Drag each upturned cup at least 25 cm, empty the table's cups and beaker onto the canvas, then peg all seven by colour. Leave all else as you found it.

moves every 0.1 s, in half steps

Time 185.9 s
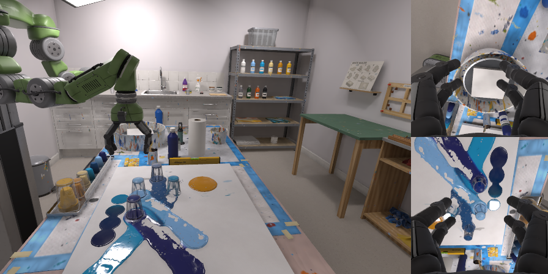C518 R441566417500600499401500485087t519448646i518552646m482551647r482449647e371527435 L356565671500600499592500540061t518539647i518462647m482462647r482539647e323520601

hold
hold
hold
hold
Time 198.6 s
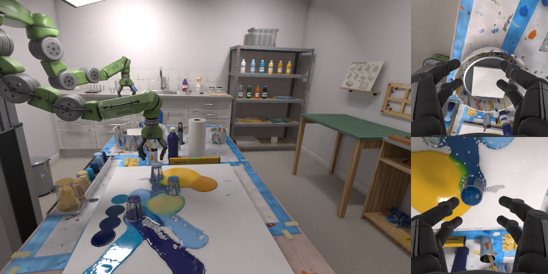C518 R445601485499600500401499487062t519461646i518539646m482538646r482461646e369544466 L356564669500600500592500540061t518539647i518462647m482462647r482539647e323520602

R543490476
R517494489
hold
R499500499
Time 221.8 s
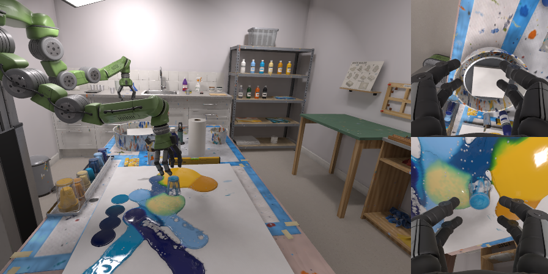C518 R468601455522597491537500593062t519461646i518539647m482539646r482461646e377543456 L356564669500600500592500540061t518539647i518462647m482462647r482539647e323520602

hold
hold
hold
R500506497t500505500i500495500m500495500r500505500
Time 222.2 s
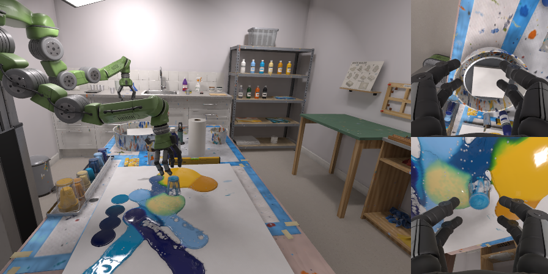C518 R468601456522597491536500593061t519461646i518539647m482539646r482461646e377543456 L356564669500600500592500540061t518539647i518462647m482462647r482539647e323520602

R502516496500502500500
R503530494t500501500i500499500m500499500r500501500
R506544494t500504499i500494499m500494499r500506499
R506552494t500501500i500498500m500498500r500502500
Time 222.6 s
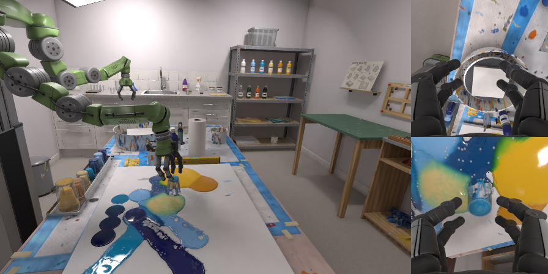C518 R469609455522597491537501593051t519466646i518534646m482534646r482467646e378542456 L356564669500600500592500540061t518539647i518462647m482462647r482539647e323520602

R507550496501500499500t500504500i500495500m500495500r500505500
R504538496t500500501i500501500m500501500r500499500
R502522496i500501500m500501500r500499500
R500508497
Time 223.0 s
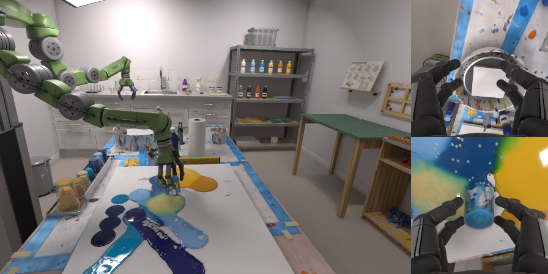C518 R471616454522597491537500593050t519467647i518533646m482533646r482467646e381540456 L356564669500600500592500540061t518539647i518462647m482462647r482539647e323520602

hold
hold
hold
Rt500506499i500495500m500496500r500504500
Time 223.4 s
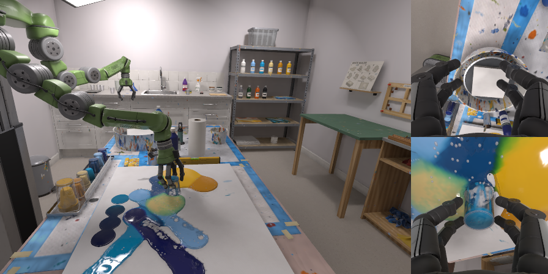C518 R471616455522597491537500593050t519467647i518533646m482533646r482467646e381539456 L356564669500600500592500540061t518539647i518462647m482462647r482539647e323520602

hold
Rt500505500i500495500m500496500r500504500
Rt500504500i500495500m500496500r500504500
Rt500504500i500495500m500496500r500504500
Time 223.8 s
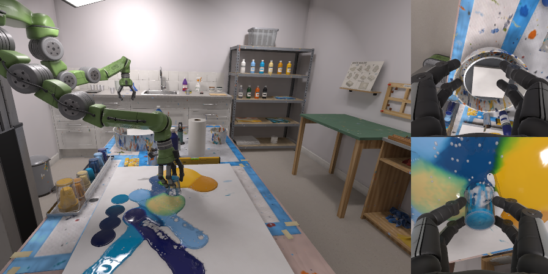C518 R471616455522597491537500593039t519473647i518528647m482528646r482472646e381539456 L356564669500600500592500540061t518539647i518462647m482462647r482539647e323520602

Rt499500500i500500501m500496500r500504500
Rt500499500i500501500m500496500r500504500
Rm500496501r500504501
Rt500502500i500497499m500499500r500501500
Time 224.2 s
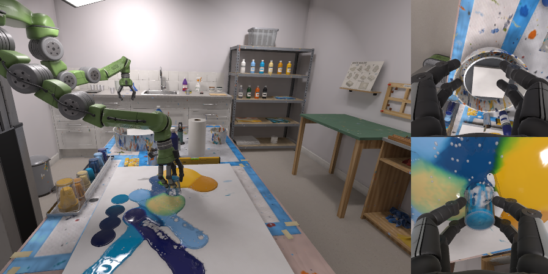C518 R471616455522597491537500593040t519472647i518528647m482526647r482475647e381539456 L356564669500600500592500540061t518539647i518462647m482462647r482539647e323520602

Rt500505499i500491498m500494498r500506498
Rt500509497i500486496m500489496r500511496
Rt500507498i500490497m500491497r500509497
R497496497i500491498m500492498r500508498
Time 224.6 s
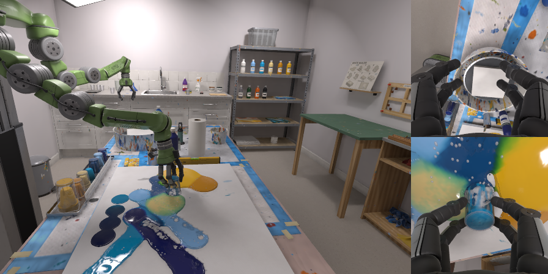C518 R471616455522597491537500593035t519475646i518526646m482524646r482476646e381539456 L356564669500600500592500540061t518539647i518462647m482462647r482539647e323520602

R497488497
R496476498
R493462501
R477458511500506500500
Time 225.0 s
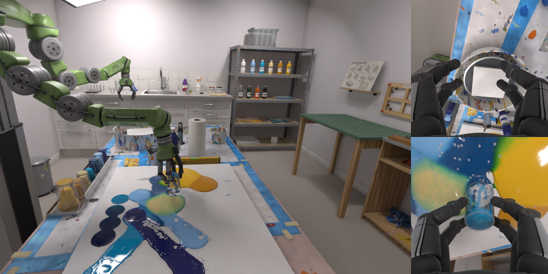C518 R470610455523597491538500593035t519475646i518526646m482524646r482476646e379541456 L356564669500600500592500540061t518539647i518462647m482462647r482539647e323520602

R453466526500518500500
R427480542500528500500t500507498i500489497m500490497r500510497
R408490554500536500500t500508498i500488497m500489497r500511497
R398496561500542500500t500509498i500487497r500512497
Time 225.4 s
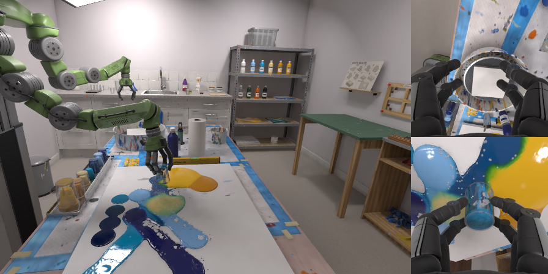C518 R455606464521597487556499583034t519475646i518525646m482524646r482476646e367551460 L356564670500600500592500540061t518539647i518462647m482462647r482539647e323520602

R395498564500544503500m500489497
R394498563500544503500
R394500563500544503500i500487496
R397500563501544501500
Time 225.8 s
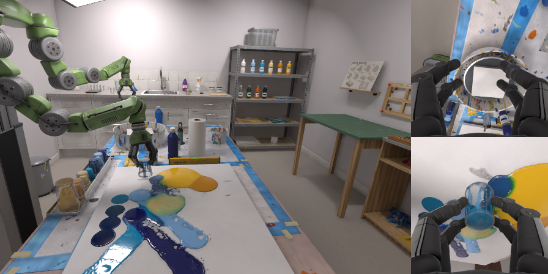C518 R433606477516597481578500562034t519475646i518525646m482524646r482477646e353559464 L356564670500600500592500540061t518539647i518462647m482462647r482539647e323520602

R395498564501544501500
R394498563499544501500
R394500563499544501500
R397498563501542501500
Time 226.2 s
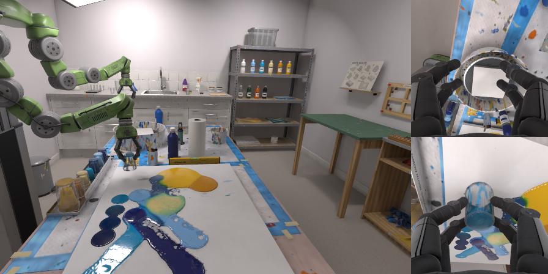C518 R412606490510597477593499536034t519475646i518525646m482524646r482477646e342562467 L356564670500600500592500540061t518539647i518462647m482462647r482539647e323520602

R402498560501542501500
R417498549500536503500
R441500534500526503500
R466500519501514501500
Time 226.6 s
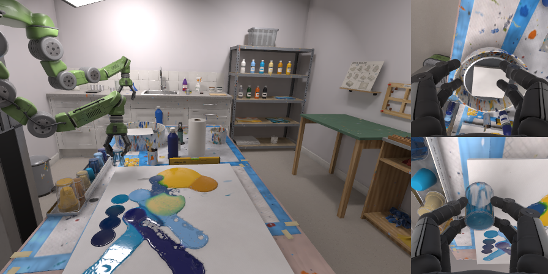C518 R397605500504597476599499515034t519475646i518525646m482524646r482477646e336563469 L356564670500600500592500540061t518539647i518462647m482462647r482539647e324520602

R484502507t500507498i500489497m500491498r500509498
Rt500505498i500491497m500493498r500507498
hold
Ri500491498m500493499
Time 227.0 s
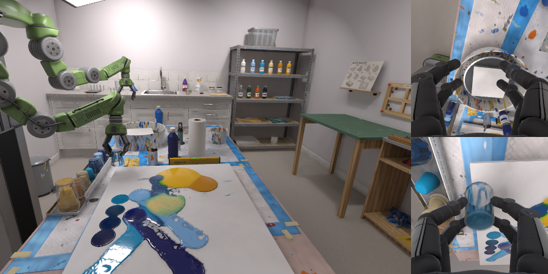C518 R396605500504597476599500514035t519475646i518525646m482524646r482476646e335563469 L356564669500600500592500540061t518539647i518462647m482462647r482539647e324520602

R492498497
R480500497
R459502492
R434504489499500501500
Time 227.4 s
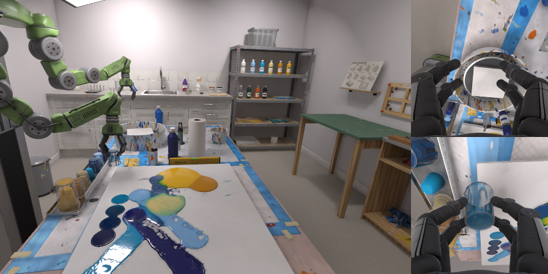C518 R391606500504597476599500513035t519475646i518525646m482524646r482476646e332564467 L356565670500600500592500540061t518539647i518462647m482462647r482539647e323520602

R413506487
R401506484t500507499i500490497m500491498r500509498
R401510484t500508498i500488496m500490497r500510497
R407512487t500509498i500487496m500489497r500512497
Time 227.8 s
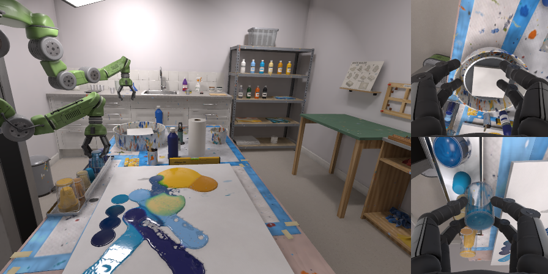C518 R371607497504597476599500514034t519475646i518525646m482524646r482476646e319564458 L356564669500600500592500540061t518539647i518462647m482462647r482539647e324520602

R425522488e460492458 Le501502501
R451536492
R473548495t499507498i500489497m500491498r500509498
R489554497t499505498i500491498m500493498r500507498
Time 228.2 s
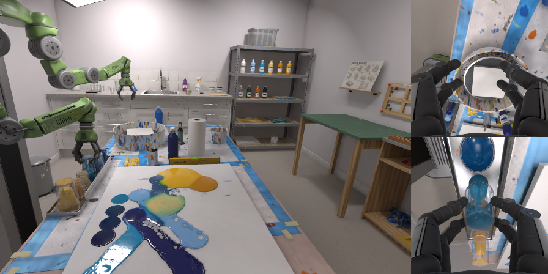C518 R362615496503597475599500513034t519475646i518525646m482524646r482476646e313565451 L356564669500600500592500540061t518539647i518462647m482462647r482539647e324521602

R496550498
R499544499t500506498r500508498
R499530499t500508498i500489497m500491497r500509497
R499520496t500507499i500491498m500493498r500508498
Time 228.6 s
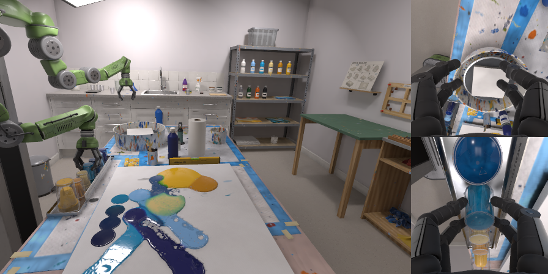C518 R362623496503597475599501513034t518475646i518525646m482524646r482476646e313568450 L356564669500600500592500540061t518539647i518462647m482462647r482539647e324521602

R497510497t500506498r500507498
hold
Rt500506498
hold
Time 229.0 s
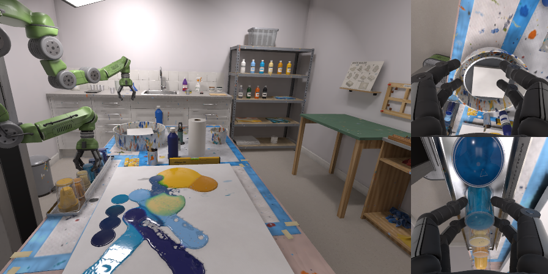C518 R362624496503597476599500513035t519475646i518525646m482524646r482476646e312568450 L356564669500600500592500540061t518539647i518462647m482462647r482539647e324521602

hold
hold
hold
hold
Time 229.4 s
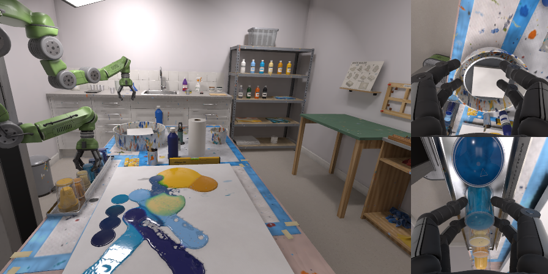C518 R362624496503597476599500513035t519475646i518525646m482524646r482476646e312568450 L356564669500600500592500540061t518539647i518462647m482462647r482539647e324521602

hold
hold
hold
hold
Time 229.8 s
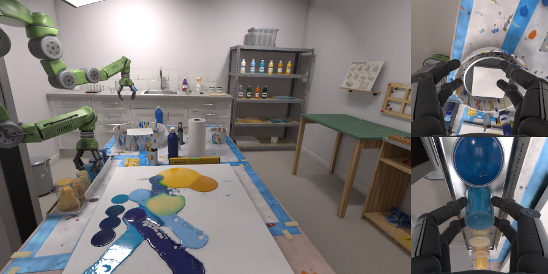C518 R362624496503597476599500513035t519475646i518525646m482524646r482476646e312568450 L356564669500600500592500540061t518539647i518462647m482462647r482539647e324521602

Rt500505499i500492498m500494499r500506499
Rt500502499i500497499m500498499r500503499
Rt500499500i500501500m500501500r500499500
R500496497t500499500i500501500m500501500r500499500
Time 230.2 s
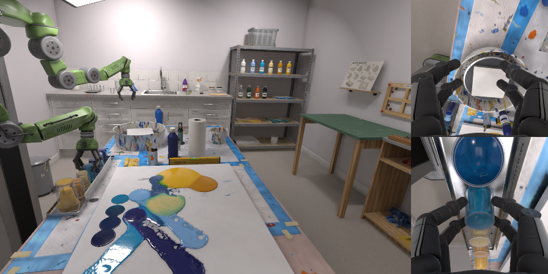C518 R362624496503597476599500513037t519474646i518527646m482525646r482475646e312568450 L356564669500600500592500540061t518539647i518462647m482462647r482539647e324521602

R500484497t500498500i500501500m500501500r500498500
R501468499t500498500i500502500m500502500r500498500
R508444500t500495500i500505500m500505500r500495500
R521426502t500490500i500510500m500512500r500489500
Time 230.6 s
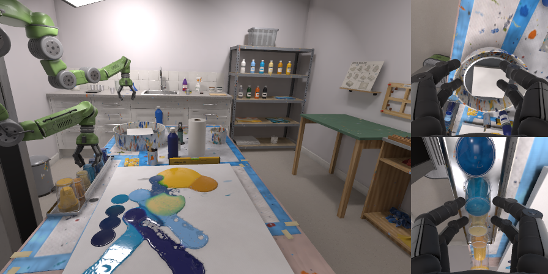C518 R363616496503597476599500514044t519470646i518530646m482529647r482471647e313567451 L356564669500600500592500540061t518539647i518462647m482462647r482539647e324521602

R549420505t500491500i500510500m500512500r500488500
R573422507
R586424509t500497500m500504500r500496500
R587426511500500500500
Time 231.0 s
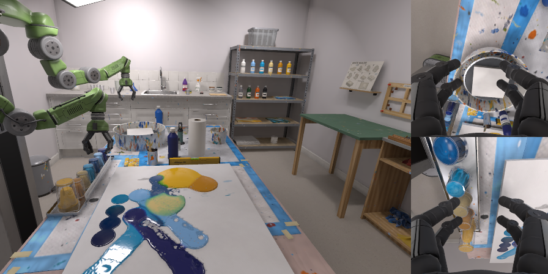C518 R378600498502597476599501513061t519462646i518538646m482539647r482461647e321558459 L356564670500600500592500540061t518539647i518462647m482462647r482539647e324521602

R586428509
R578432509
R558448506
R535466502
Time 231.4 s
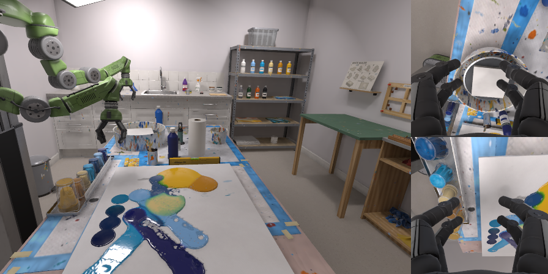C518 R393588500502597476599501513061t519461646i518538646m482539647r482461647e332547467 L356564670500600500592500540061t518539647i518462647m482462647r482539647e324521602

R516484499
hold
hold
hold
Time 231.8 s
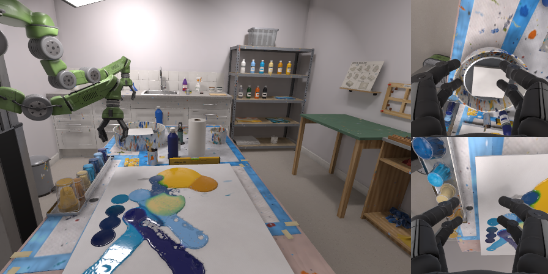C518 R394587500503597476599501513061t519461646i518538646m482539647r482461647e334545468 L356564669500600500592500540061t518539647i518462647m482462647r482539647e324521602

hold
hold
hold
hold
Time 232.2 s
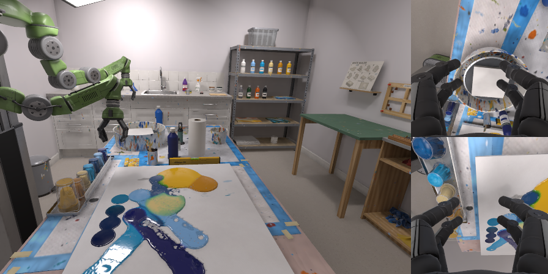C518 R394587500503597476599501513061t519461646i518538646m482539647r482461647e334545468 L356564669500600500592500540061t518539647i518462647m482462647r482539647e324521602

hold
hold
hold
hold
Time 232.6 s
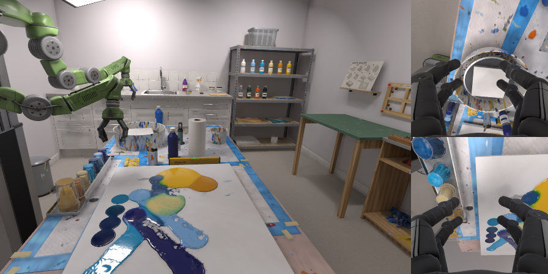C518 R394587500503597476599500513061t519461646i518538646m482539647r482461647e334545468 L356564669500600500592500540061t518539647i518462647m482462647r482539647e324521602

hold
hold
hold
hold
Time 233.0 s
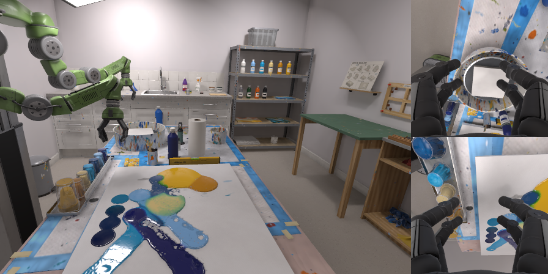C518 R394587500503597476599500513061t519461646i518538646m482539647r482461647e334545468 L356564669500600500592500540061t518539647i518462647m482462647r482539647e324521602

done
